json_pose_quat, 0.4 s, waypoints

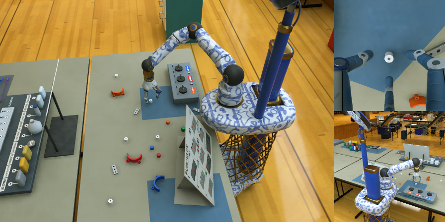R 498 -200 845, 0 0 -100, 100 1 0, 71, tips 0 -43 146, 37 22 147, -38 21 147. Base. Camera 542 1174 2166, -7 -68 -73, -99 12 -1
{"arm": {"position": [0.498, -0.200, 0.845], "rotation": [0.001, -0.705, -0.709, -0.002], "gripper": 0.071, "thumb": [0.000, -0.043, 0.146], "index": [0.037, 0.022, 0.147], "middle": [-0.038, 0.021, 0.147]}, "base": [0.000, 0.000, 0.000]}

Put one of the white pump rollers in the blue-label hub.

{"arm": {"position": [0.498, -0.201, 0.831], "rotation": [0.000, -0.705, -0.709, -0.001], "gripper": 0.037, "thumb": [0.000, -0.025, 0.147], "index": [0.022, 0.013, 0.147], "middle": [-0.022, 0.013, 0.147]}, "base": [0.001, -0.001, 0.000]}
